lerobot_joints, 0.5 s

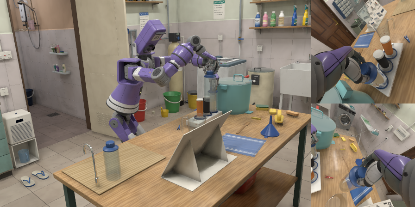R joints 109 39 -44 86 68 -98 16, 585 -204 420, 0 0 -100, 94 34 0, 37, tips 15 21 124, 24 72 125, 6 73 125, -10 42 56. L joints 114 47 -91 84 109 -57 -32, 571 152 229, 0 1 -100, -44 90 0, 36, tips 15 -20 124, 24 -71 126, 6 -72 125, -10 -43 56. Torso joints 455. Base. Camera 757 -1975 742, -28 92 -28, 96 28 -5
{"right_j1.pos": 108.8, "right_j2.pos": 39.3, "right_j3.pos": -43.9, "right_j4.pos": 85.9, "right_j5.pos": 68.2, "right_j6.pos": -97.6, "right_j7.pos": 15.8, "right_grip.pos": 38, "right_thumb_x.pos": 15.3, "right_thumb_y.pos": 20.7, "right_thumb_z.pos": 124.3, "right_index_x.pos": 23.7, "right_index_y.pos": 72.0, "right_index_z.pos": 125.3, "right_middle_x.pos": 6.4, "right_middle_y.pos": 72.7, "right_middle_z.pos": 124.9, "right_ring_x.pos": -10.0, "right_ring_y.pos": 42.1, "right_ring_z.pos": 56.2, "left_j1.pos": 113.9, "left_j2.pos": 47.2, "left_j3.pos": -90.6, "left_j4.pos": 84.3, "left_j5.pos": 108.8, "left_j6.pos": -57.4, "left_j7.pos": -32.0, "left_grip.pos": 38, "left_thumb_x.pos": 15.3, "left_thumb_y.pos": -20.0, "left_thumb_z.pos": 124.4, "left_index_x.pos": 24.4, "left_index_y.pos": -71.4, "left_index_z.pos": 125.5, "left_middle_x.pos": 6.3, "left_middle_y.pos": -71.7, "left_middle_z.pos": 125.2, "left_ring_x.pos": -10.1, "left_ring_y.pos": -42.7, "left_ring_z.pos": 56.2, "t1.pos": 455.4, "forward.pos": 0.0, "left.pos": 0.0, "turn_left.pos": 0.0}

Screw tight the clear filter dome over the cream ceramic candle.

{"right_j1.pos": 108.9, "right_j2.pos": 39.2, "right_j3.pos": -44.0, "right_j4.pos": 85.9, "right_j5.pos": 68.2, "right_j6.pos": -97.7, "right_j7.pos": 15.9, "right_grip.pos": 23, "right_thumb_x.pos": 16.3, "right_thumb_y.pos": 38.0, "right_thumb_z.pos": 120.6, "right_index_x.pos": 22.5, "right_index_y.pos": 62.7, "right_index_z.pos": 123.4, "right_middle_x.pos": 6.3, "right_middle_y.pos": 63.4, "right_middle_z.pos": 122.2, "right_ring_x.pos": -10.0, "right_ring_y.pos": 41.3, "right_ring_z.pos": 56.7, "left_j1.pos": 110.0, "left_j2.pos": 41.2, "left_j3.pos": -83.8, "left_j4.pos": 71.1, "left_j5.pos": 117.5, "left_j6.pos": -72.2, "left_j7.pos": -59.1, "left_grip.pos": 39, "left_thumb_x.pos": 15.3, "left_thumb_y.pos": -19.2, "left_thumb_z.pos": 124.4, "left_index_x.pos": 24.4, "left_index_y.pos": -72.6, "left_index_z.pos": 125.6, "left_middle_x.pos": 6.3, "left_middle_y.pos": -72.9, "left_middle_z.pos": 125.4, "left_ring_x.pos": -10.1, "left_ring_y.pos": -42.8, "left_ring_z.pos": 56.1, "t1.pos": 455.7, "forward.pos": 0.1, "left.pos": 0.1, "turn_left.pos": 0.0}
